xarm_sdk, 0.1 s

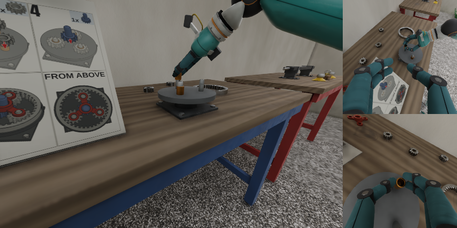R 611 -127 113, 61 46 -64, 74 -61 27, 15, tips 0 -16 145, 12 14 146, -12 17 147. L 489 69 300, 51 -56 -65, -74 -67 0, 29, tips 0 24 146, 12 -22 147, -12 -23 147. Base. Camera 192 -18 140, 90 -18 -39, -20 -98 0
right.set_servo_cartesian([610.7, -126.7, 113.3, 157.3, -45.8, 67.3])
right.set_gripper_position(99)
right.move_thumb(0.0, -16.2, 145.2)
right.move_index(11.5, 14.0, 145.9)
right.move_middle(-11.5, 17.1, 146.8)
left.set_servo_cartesian([489.4, 68.6, 299.6, -179.7, -49.3, -47.9])
left.set_gripper_position(199)
left.move_thumb(0.0, 23.9, 145.6)
left.move_index(11.5, -22.4, 146.7)
left.move_middle(-11.5, -22.9, 146.9)
base.move(0.0, 0.0, 0.0)

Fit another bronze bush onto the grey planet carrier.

right.set_servo_cartesian([610.7, -126.7, 101.3, 157.4, -45.8, 67.2])
right.set_gripper_position(1)
right.move_thumb(0.0, -14.0, 144.5)
right.move_index(11.5, 14.6, 145.8)
right.move_middle(-11.5, 13.1, 145.5)
left.set_servo_cartesian([489.8, 68.6, 299.3, -179.7, -49.3, -47.8])
left.move_thumb(0.0, 24.2, 145.7)
left.move_index(11.5, -22.2, 146.9)
left.move_middle(-11.5, -22.4, 146.1)
base.move(0.2, -0.1, 0.0)
